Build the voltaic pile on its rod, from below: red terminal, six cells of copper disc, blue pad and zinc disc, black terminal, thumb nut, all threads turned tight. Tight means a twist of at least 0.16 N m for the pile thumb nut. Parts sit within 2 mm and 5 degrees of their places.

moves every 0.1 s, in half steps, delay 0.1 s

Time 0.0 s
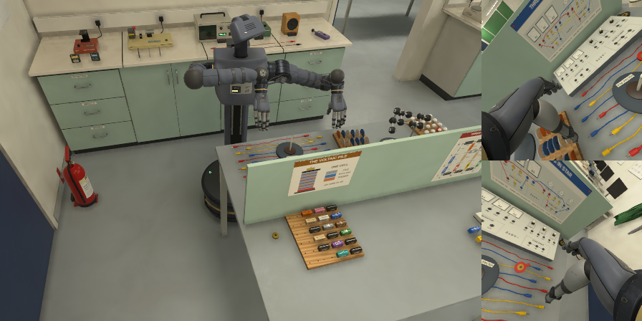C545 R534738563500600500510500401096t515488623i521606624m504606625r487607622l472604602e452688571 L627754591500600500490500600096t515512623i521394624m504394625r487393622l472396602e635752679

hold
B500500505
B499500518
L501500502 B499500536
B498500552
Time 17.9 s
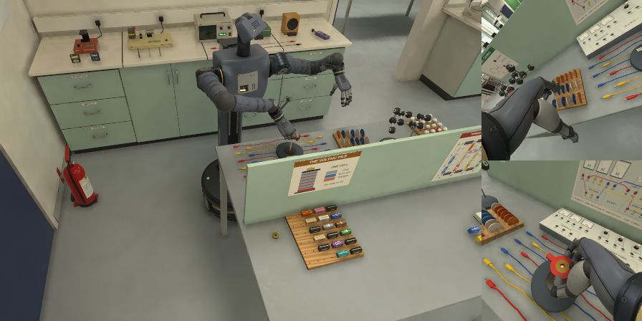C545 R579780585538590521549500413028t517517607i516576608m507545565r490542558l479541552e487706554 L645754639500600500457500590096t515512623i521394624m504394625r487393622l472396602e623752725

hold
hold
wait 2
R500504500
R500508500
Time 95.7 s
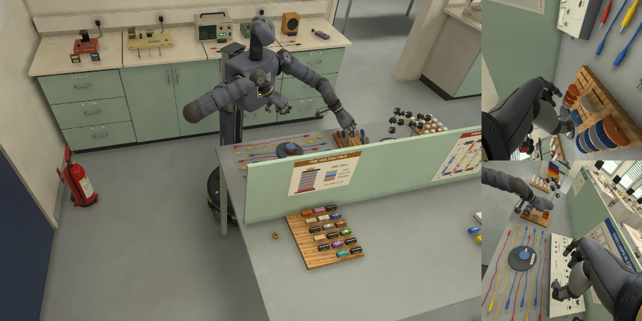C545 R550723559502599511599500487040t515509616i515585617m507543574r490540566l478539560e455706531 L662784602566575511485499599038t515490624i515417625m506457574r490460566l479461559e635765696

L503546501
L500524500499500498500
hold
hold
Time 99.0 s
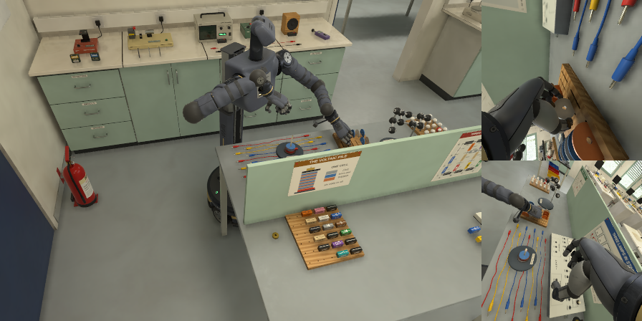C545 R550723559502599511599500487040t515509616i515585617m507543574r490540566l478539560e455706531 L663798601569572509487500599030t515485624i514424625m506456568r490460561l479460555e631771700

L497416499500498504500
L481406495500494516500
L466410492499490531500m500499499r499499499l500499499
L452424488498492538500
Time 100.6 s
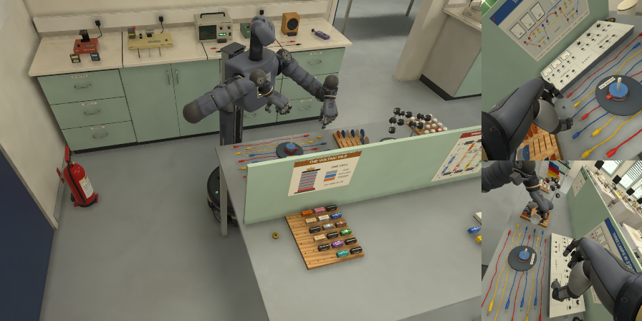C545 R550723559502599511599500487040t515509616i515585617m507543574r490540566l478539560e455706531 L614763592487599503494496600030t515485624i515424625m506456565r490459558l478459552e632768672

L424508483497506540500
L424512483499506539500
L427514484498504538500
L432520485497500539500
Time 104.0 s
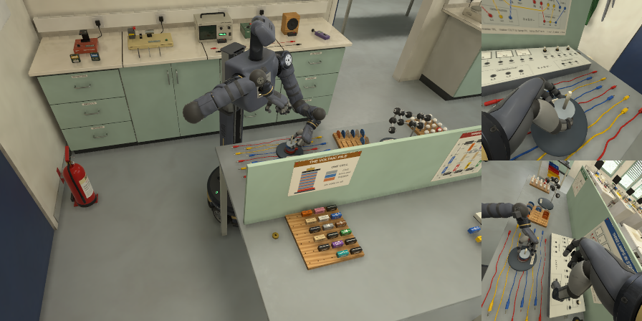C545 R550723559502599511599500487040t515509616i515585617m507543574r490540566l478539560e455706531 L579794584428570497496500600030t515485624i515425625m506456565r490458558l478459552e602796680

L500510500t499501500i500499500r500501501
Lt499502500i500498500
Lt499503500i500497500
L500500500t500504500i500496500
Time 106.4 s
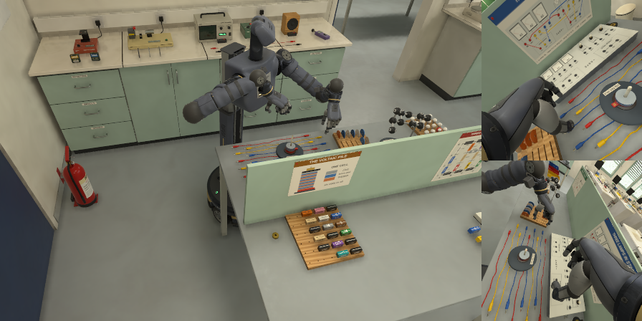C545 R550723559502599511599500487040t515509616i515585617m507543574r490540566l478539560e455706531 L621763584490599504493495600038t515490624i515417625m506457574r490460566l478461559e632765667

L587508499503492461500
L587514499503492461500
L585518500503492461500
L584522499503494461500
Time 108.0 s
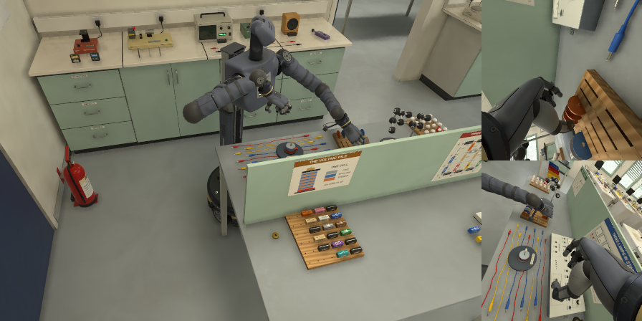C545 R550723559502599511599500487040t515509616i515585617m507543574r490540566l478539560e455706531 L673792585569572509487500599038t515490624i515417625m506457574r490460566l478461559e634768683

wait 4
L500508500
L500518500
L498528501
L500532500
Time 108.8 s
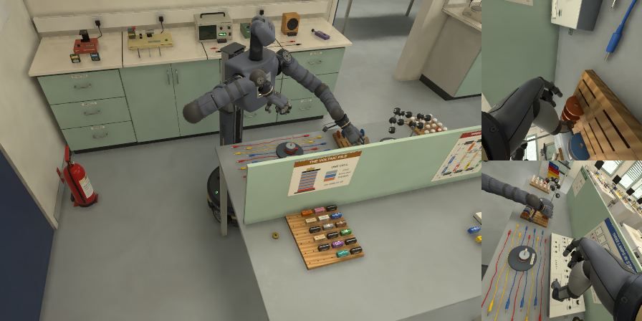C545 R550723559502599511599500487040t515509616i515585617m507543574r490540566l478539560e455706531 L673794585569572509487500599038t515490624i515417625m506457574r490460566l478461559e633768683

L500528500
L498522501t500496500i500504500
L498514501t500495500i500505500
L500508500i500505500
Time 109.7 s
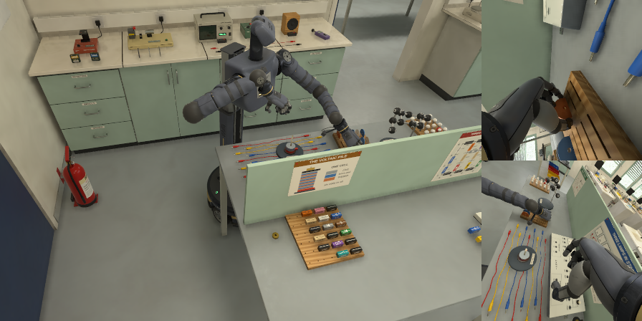C545 R550723559502599511599500487040t515509616i515585617m507543574r490540566l478539560e455706531 L672801585569572509487501599030t515485624i515423625m506457574r490460566l478461559e631771684

Lt501492499i500508499
Lt501492499m500500497r500500497
L500492500m500500497r500500497l500500498
L500482500m500500497l501500498
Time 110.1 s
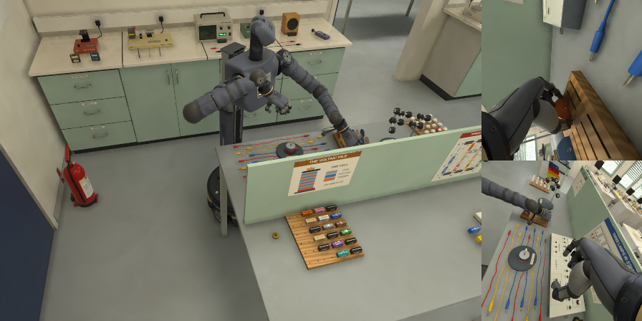C545 R550723559502599511599500487040t515509616i515585617m507543574r490540566l478539560e455706531 L672801585569572509487500599029t515484624i515423625m506457571r490460563l479461557e631771684

L501472502m500500497r500500497l501499498
L500462500
L500438500501500502500i501507499m500500497r500499497l500499498
L496416500500498504500
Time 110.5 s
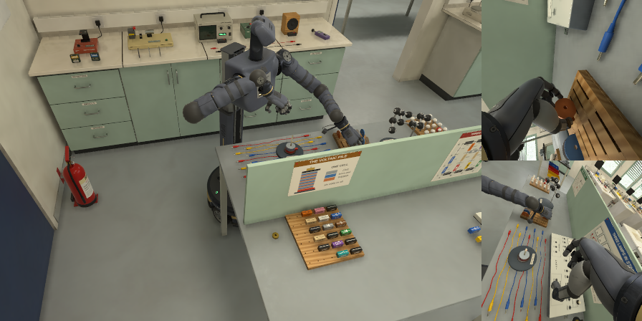C545 R550723559502599511599500487040t515509616i515585617m507543574r490540566l478539560e455706531 L672796585569572509487501599029t515484624i515424625m506457567r490460560l479460554e633769684

L481406499500494516500e523460476
L464412497501490530500m500499499r500499499l500499499e520460466
L448422497497490536500
L435438498497494539500
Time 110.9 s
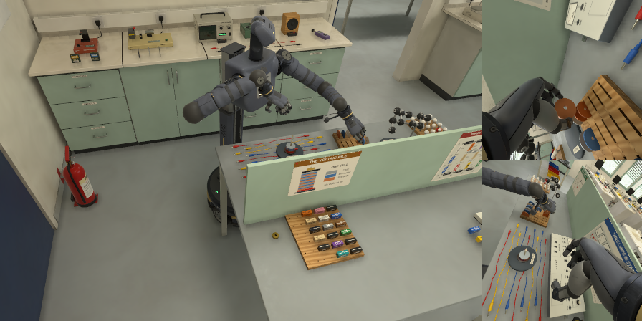C545 R550723560502599511599500487040t515509616i515585617m507543574r490540566l478539560e455706531 L668778585560579511483499599029t515484624i515424625m506457565r490459558l479460553e637762679

L427452500497498539500
L422462500497502539500
L419470499495504540500
L418474500495504540500
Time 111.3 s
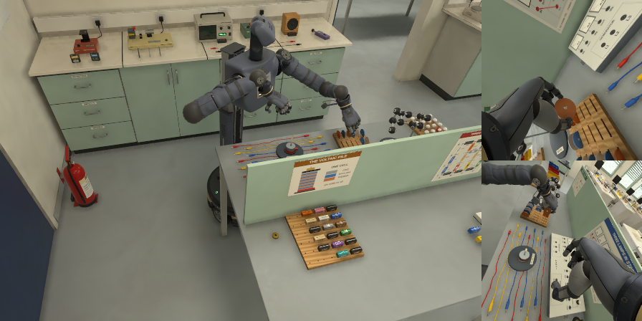C545 R550723559502599511599500487040t515509616i515585617m507543574r490540566l478539560e455706531 L652768584535593509482497598029t515484624i515424625m506456565r490459558l479459552e637759673

L416480501497506539500
L413486501497508539500
L412490499497508539500
L413492501497508539500
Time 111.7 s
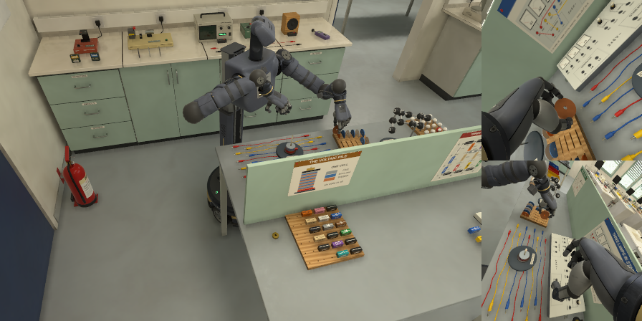C545 R550723559502599511599500487040t515509616i515585617m507543574r490540566l478539560e455706531 L633763584508600505488496599029t515484624i515424625m506456565r490459558l479459552e635762669

L413496501497510539500
L411500502497510539500
L413504501497508540500t499493499r499499499
L415508500499506539500
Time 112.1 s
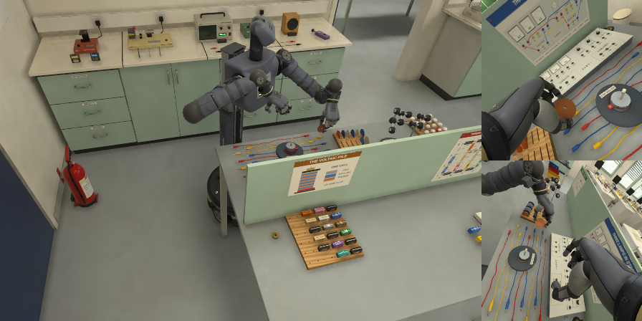C545 R550723559502599511599500487040t515509616i515585617m507543574r490540566l478539560e455706531 L613763584480598503496497600029t515484624i515424625m506456565r490459558l479459552e630768666

L415512500499506539500
L418516500499504539500
L422520500497502539500
L429526501497498539500
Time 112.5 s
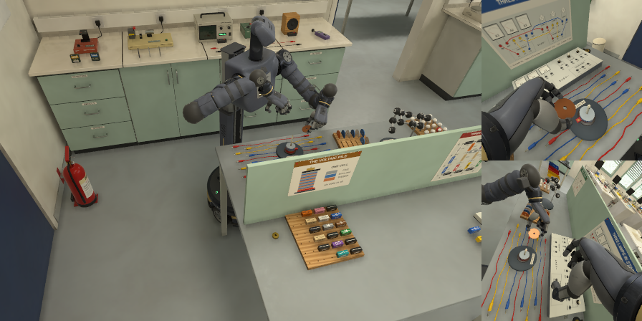C545 R550723559502599511599500487040t515509616i515585617m507543574r490540566l478539560e455706531 L594765584453588503501497600029t514484624i515424625m506456565r490458557l479459552e622777664

L444532502498494538500
L458536503496492534500
L478538506496492521500
L492534507498496508500
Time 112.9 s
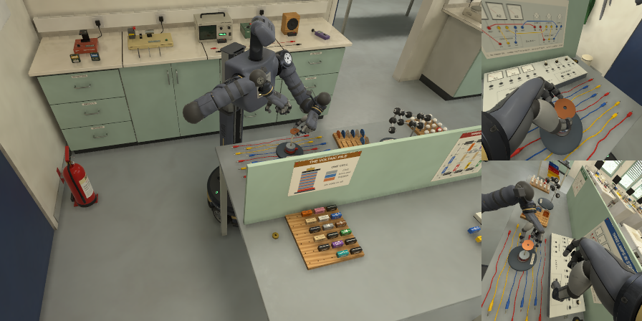C545 R550723559502599511599500487040t515509616i515585617m507543574r490540566l478539560e455706531 L581771584431573499498499600029t514484624i515424625m506456565r490458557l479459552e611789669

L500520504
hold
hold
hold
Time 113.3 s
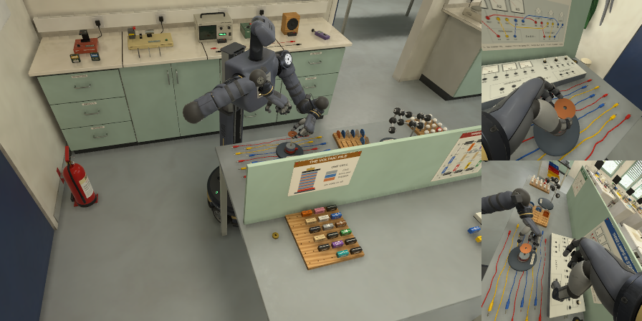C545 R550723559502599511599500487040t515509616i515585617m507543574r490540566l478539560e455706531 L580775585428570497496500600029t514484624i515424625m506456565r490458557l479459552e608792674

hold
L501500502
Lt502493499
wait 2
L499502498
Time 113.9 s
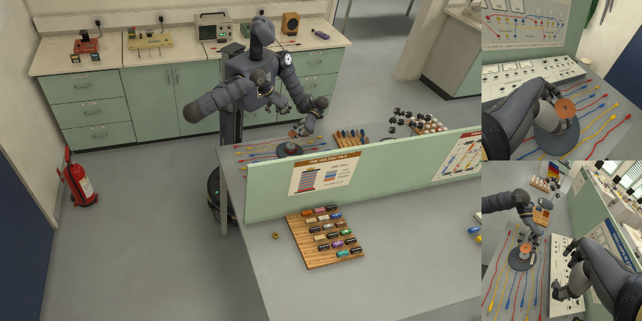C545 R550723559502599511599500487040t515509616i515585617m507543574r490540566l478539560e455706531 L580775585429570497496500600029t515484624i515424625m506456565r490458557l479459552e608792674

L500506496
L499510494
L497510495
L499508498
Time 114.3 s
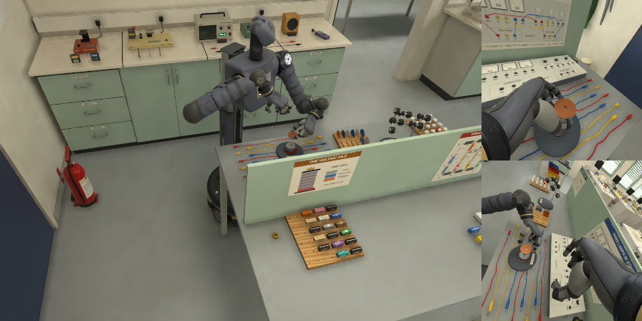C545 R550723559502599511599500487040t515509616i515585617m507543574r490540566l478539560e455706531 L580776584429570497496500600029t515484624i515424625m506456565r490458557l479459552e607792674

hold
L501504502t499492500
hold
hold
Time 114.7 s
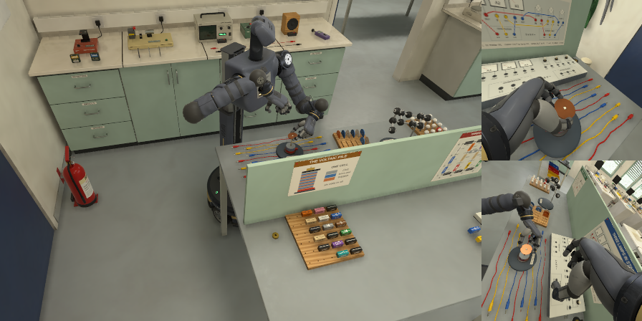C545 R550723559502599511599500487040t515509616i515585617m507543574r490540566l478539560e455706531 L579778584429570497496500600029t515484624i515425625m506456565r490458557l479459552e607792674

hold
hold
L500514500
L500532500
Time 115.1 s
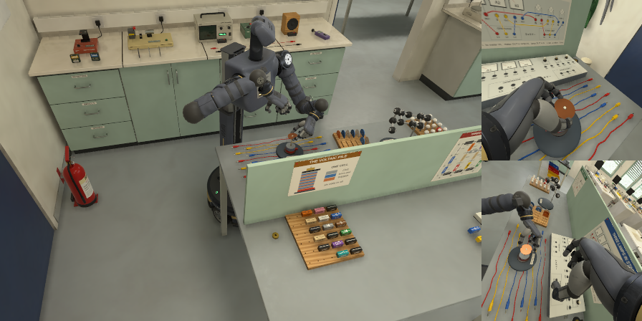C545 R550723559502599511599500487040t515509616i515585617m507543574r490540566l478539560e455706531 L579778584429570497496500600029t514484625i515425625m506456565r490458557l479459552e607792674

L498556501
L498568501
L500562500
L500542500t502494499i501505500
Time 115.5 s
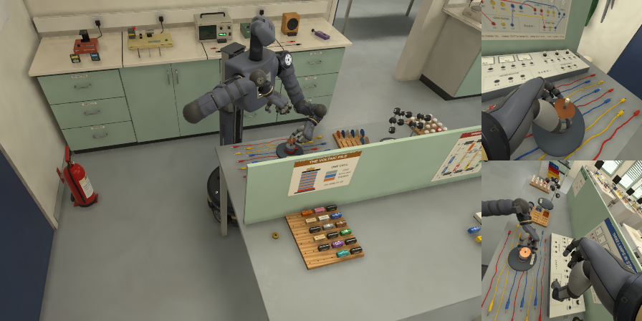C545 R550723559502599511599500487040t515509616i515585617m507543574r490540566l478539560e455706531 L579788584429570497496500600029t514484625i515425625m506456565r490458557l479459552e604795679

L500522500t500498500i500502500
L500510500t500501500i500499500
Lt500502500i500498500
Lt500503500i500497500
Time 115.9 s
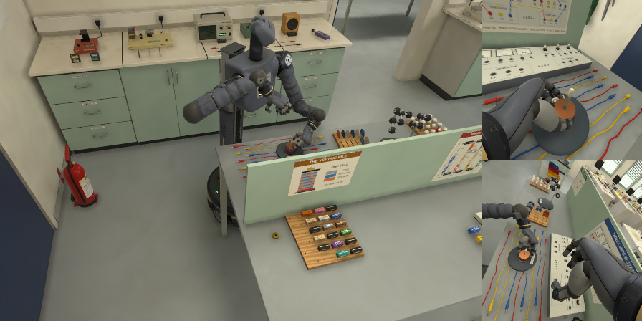C545 R550723559502599511599500487040t515509616i515585617m507543574r490540566l478539560e455706531 L579794584429570497496500600030t514485625i515424625m506456565r490458557l479459552e602796681

L500500500t500504500i500496500
Lt500505500i500495500m500501504r500501504l500501503
Lt501503500m500500506
L500496500m500500506
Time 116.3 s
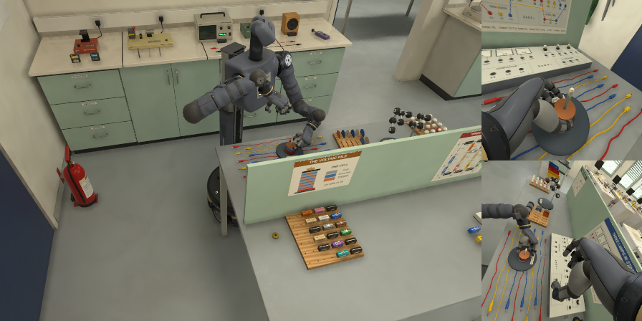C545 R550723559502599511599500487040t515509616i515585617m507543574r490540566l478539560e455706531 L579795584429570497496500600036t514489625i515419625m506456565r490458558l478459553e602796681

L500482500t501500500i500499500m500500505r500500502l500500502
L500462500m500500504r500500502
L500432500l500500502
L501408502r500500502e526478460
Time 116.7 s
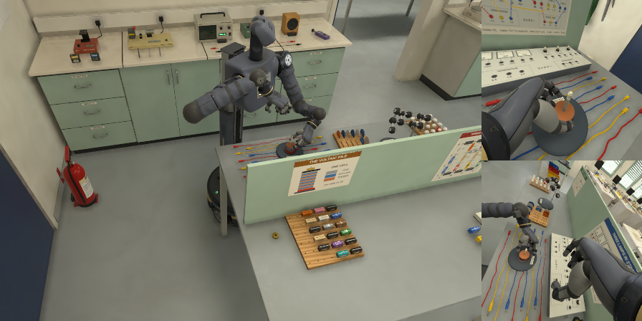C545 R550723559502599511599500487040t515509616i515585617m507543574r490540566l478539560e455706531 L579791584429570497496500600038t515490625i515417625m506457573r490459562l478460556e603795680

L507402501502502495500r500500502l500500502e536468450
L515410503503506485500r500500502e548454447
L538432506504508475500r500500502l501500501
L559454511504508466500
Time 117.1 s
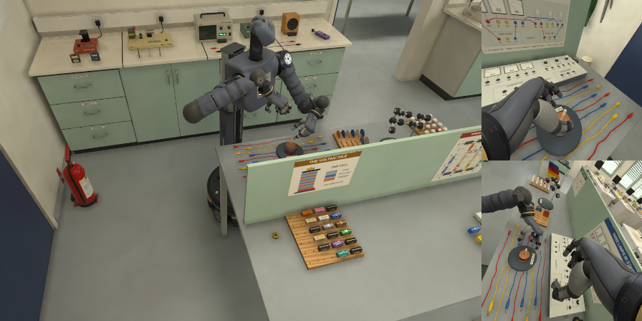C545 R549723559502599511599500487040t515509616i515585617m507543574r490540566l478539560e455706531 L581771585432574499498499600038t515490625i515417625m506456574r490459564l478460558e611788670

L578470516502504462500r500501501l501501501
L586476518502500462500
L591482520502498462500
L594486520503496461500
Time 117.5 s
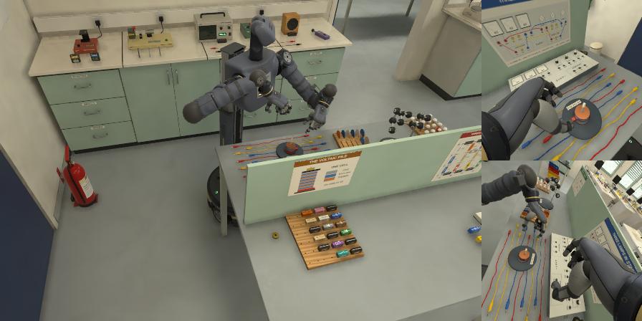C545 R550723559502599511599500487040t515509616i515585617m507543574r490540566l478539560e455706531 L597764588454589502500498600038t515490625i515417625m506456574r490460566l479461559e623777668

L598490519503494461500
L599494520502492462500
L599498520502492462500
L599502520503492461500
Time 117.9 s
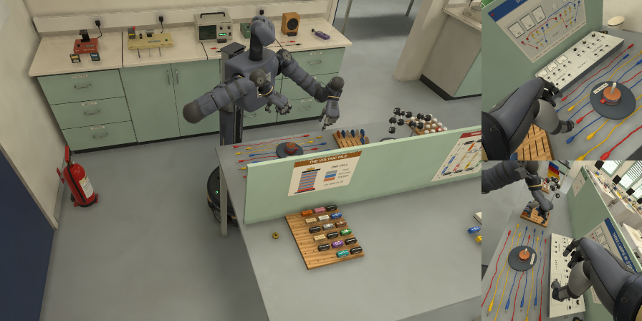C545 R550723559502599511599500487040t515509616i515585617m507543574r490540566l478539560e455706531 L619762592480598503495496600038t515490625i515417625m506456574r490460566l479461559e632768673

L599506520503490461500
L600508519503490461500
L598512519503492461500
L596516519506494462500
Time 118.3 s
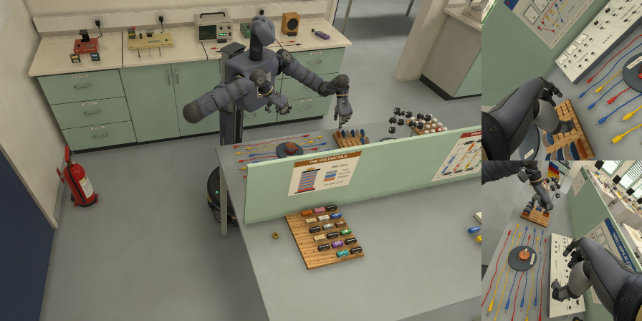C545 R550723559502599511599500487040t515509616i515585617m507543574r490540566l478539560e455706531 L642763596508600505487496599038t515490625i515417625m506456574r490460566l479461559e637762681

L595522518506494462500
L592526517503494461500
L588534517503498461500
L583542517505500460500
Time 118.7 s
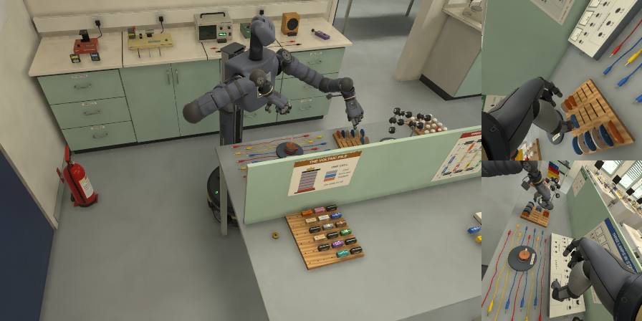C545 R550723559502599511599500487040t515509616i515585617m507543574r490540566l478539560e455706531 L663768600535593510482497598038t515490625i515417625m506456574r490460566l479461559e638760688

L578554516505502460500
L567564513502506462500
L547576510500510468500
L527580508500510475500
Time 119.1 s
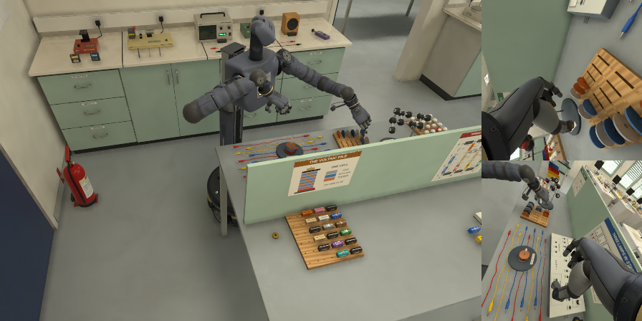C545 R550723559502599511599500487040t515509616i515585617m507543574r490540566l478539560e455706531 L681778604559579512483498598038t515490625i515417625m506456574r490460566l479461559e637763696

L511566503499506487500
L503544501
L500524500499502498500
hold
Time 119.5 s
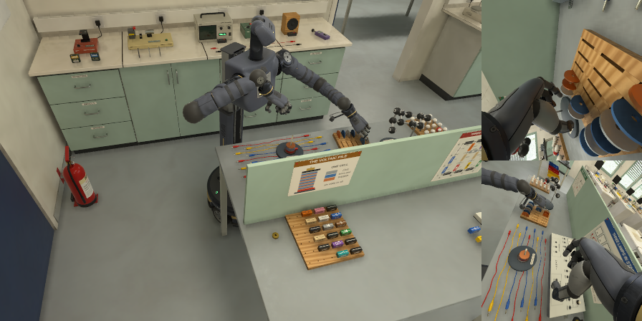C545 R550723560502599511599500487040t515509616i515585617m507543574r490540566l478539560e455706531 L685791605569572509487500599038t515490625i515417625m506456574r490460566l479461559e633768700

L498500501500500500500
hold
hold
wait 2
L500508500
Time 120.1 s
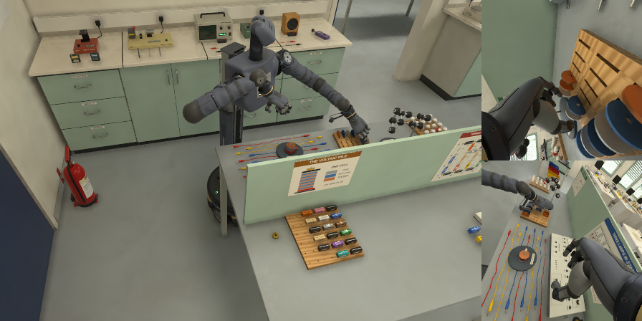C545 R550723559502599511599500487040t515509616i515585617m507543574r490540566l478539560e455706531 L685792605569572509487500599038t515490625i515417625m506456574r490460566l479461559e632768701

L500518500
L500528500
L502532499
L500530500
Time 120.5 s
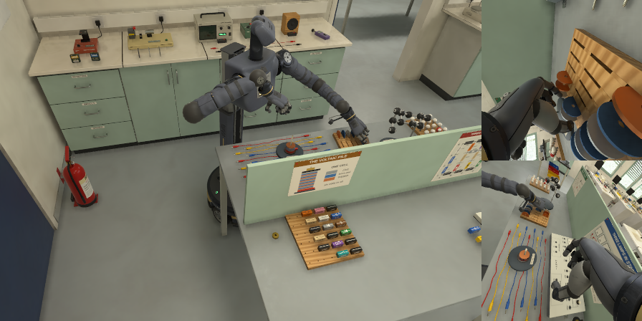C545 R550723559502599511599500487040t515509616i515585617m507543574r490540566l478539560e455706531 L685796605569572509487500599038t515490625i515417625m506456574r490460566l479461559e632769701

L499522498t500497500i500505500
L500516500t500496500
L500510500i500505500
Lt500496500i500505500
